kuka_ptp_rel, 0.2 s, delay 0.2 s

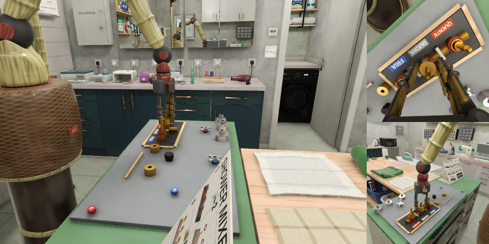R joints -19 28 35 92 0 25 54, 544 181 970, 0 0 -100, 56 83 0, 45. Torso joints 411. Base. Camera 778 -817 1307, -14 93 -33, 99 14 -2

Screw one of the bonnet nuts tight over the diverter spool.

PTP_REL {A1 -0.16, A2 -0.21, A3 0.21, A4 0.08, A5 -0.40, A6 -0.44, A7 -23.61}
